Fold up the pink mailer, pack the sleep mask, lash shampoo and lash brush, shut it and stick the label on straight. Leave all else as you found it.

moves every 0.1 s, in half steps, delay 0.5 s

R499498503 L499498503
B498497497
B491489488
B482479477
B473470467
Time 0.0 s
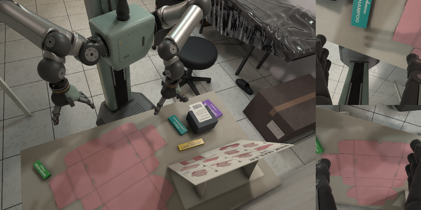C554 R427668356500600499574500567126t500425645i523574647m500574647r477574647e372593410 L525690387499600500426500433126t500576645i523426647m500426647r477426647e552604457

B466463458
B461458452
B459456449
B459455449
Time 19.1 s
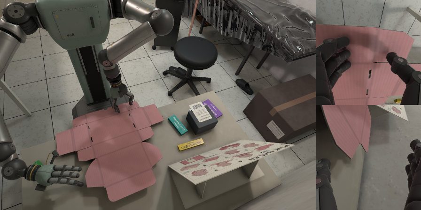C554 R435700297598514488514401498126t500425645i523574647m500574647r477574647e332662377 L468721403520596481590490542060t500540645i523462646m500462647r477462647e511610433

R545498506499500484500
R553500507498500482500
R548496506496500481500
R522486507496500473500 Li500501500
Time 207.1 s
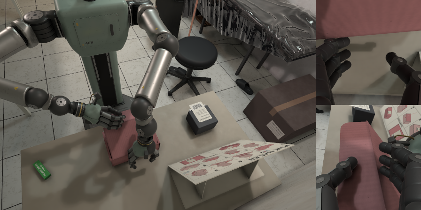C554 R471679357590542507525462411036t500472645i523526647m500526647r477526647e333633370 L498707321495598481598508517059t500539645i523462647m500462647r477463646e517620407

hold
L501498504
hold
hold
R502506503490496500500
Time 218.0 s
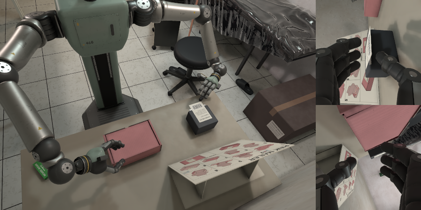C554 R477688319564561547461473588040t500471645i523528646m500528646r477527646e385619357 L576703411443509418505600508025t500522645i523480646m500479647r477479647e572641510

hold
R494498502 L494498499
L493498497
hold
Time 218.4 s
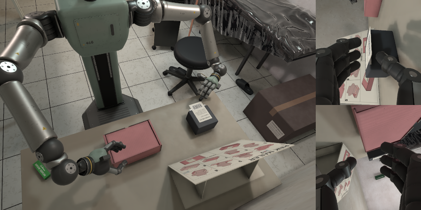C554 R477688319563562547459475588040t500471645i523528646m500528646r477527646e386619357 L576703411443509418505600508025t500522645i523480646m500479647r477479647e572641510

R497498502
hold
Lt500499500m500501500r500502499
L490502492t500498500
L481510479t500499500r500501500
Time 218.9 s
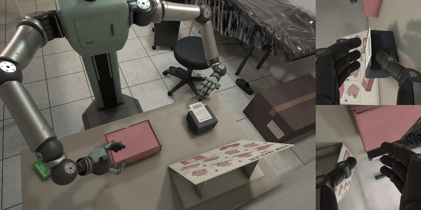C554 R477688319563562547459475588040t500471645i523528646m500528646r477527646e385619357 L575703411443509418505600508025t500522645i523480646m500479647r477479647e572641510

L475512471t500499500e501512484
L473506468i500501500m500501500
L472502466
L473496465
L481496476
L490498492
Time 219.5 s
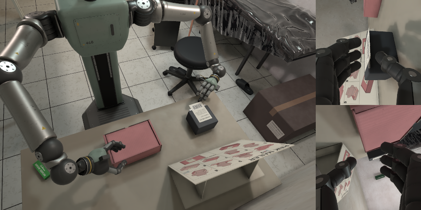C554 R477688319563562546459475588040t500471645i523528646m500528646r477527646e385619357 L573705407443509418505600507023t500521645i523480646m500480647r477481647e573642508

hold
Lr500501500
L498496501t500496500i500503500m500504500r500505500
Lt500495500i500504500m500505500r500505500
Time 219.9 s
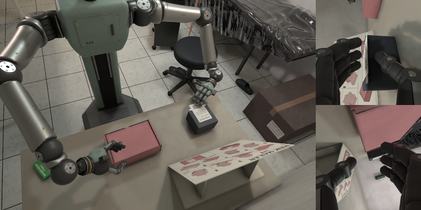C554 R477688319563562547459475588040t500471645i523528646m500528646r477527646e385619357 L568705400443509418505600507022t500520645i523481646m500481646r477481647e573642506

Li500504500r500506500
Lt500495500i500504500m500505500r500506500
Lt500495500i500504500m500505500r500506500
Li500504500m500505500r500506499
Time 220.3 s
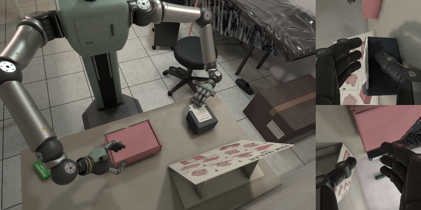C554 R477688319563562546459475588040t500471645i523528646m500528646r477527646e385619357 L567705400443509418505600508019t500519645i523482646m500483647r477483647e573642506

Lt500495500i500504500m500505500r500506499
Lt500495500i500504500m500505500r500501500
Li500504500m500505500
Lt500495500i500504500m500500499
